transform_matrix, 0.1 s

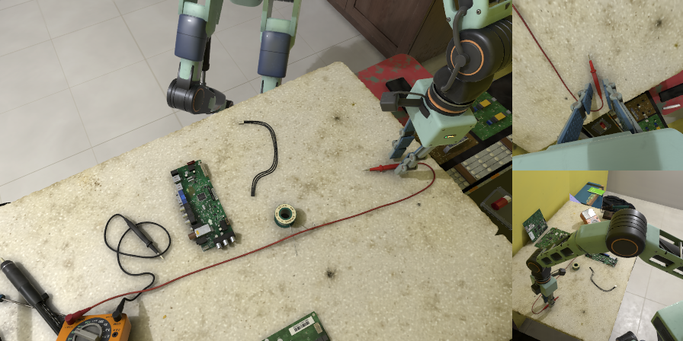R 396 478 35, 0 -1 -100, -91 -42 1, 26. Camera 798 299 619, -45 -14 -88, -28 96 -1
matrix: 0.420 -0.908 -0.002 0.396 -0.907 -0.420 -0.011 0.478 0.009 0.006 -1.000 0.035; gripper: 0.026

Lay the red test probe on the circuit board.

matrix: 0.411 -0.911 0.005 0.396 -0.911 -0.411 -0.004 0.480 0.005 -0.003 -1.000 0.025
